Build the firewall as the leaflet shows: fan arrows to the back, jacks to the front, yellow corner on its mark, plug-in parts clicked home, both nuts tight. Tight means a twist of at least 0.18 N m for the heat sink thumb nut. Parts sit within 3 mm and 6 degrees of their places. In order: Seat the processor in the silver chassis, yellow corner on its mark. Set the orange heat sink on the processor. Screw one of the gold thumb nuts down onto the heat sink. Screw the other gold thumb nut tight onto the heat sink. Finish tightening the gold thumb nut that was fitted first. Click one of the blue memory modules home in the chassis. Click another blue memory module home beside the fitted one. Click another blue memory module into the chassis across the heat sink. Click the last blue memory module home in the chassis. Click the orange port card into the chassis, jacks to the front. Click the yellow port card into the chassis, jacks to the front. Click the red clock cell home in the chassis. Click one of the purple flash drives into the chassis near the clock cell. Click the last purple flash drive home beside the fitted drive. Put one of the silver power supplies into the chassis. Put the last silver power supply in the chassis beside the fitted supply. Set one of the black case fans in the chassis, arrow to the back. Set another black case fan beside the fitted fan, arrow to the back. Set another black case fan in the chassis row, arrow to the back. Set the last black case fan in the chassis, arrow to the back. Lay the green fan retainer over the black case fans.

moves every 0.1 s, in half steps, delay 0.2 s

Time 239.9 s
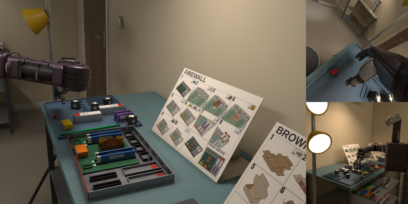C520 R400619569500600499444501583068t512499605i520579605m505579605r492534555l482533550e439569488

hold
hold
hold
hold
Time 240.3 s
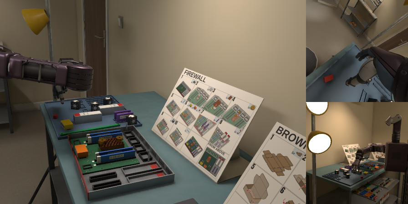C520 R398620573500600500444500583068t512499605i520579605m505579605r492534555l482533550e440571495

hold
hold
R498500499
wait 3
B498497500
B493487499
B486472498
B480459498
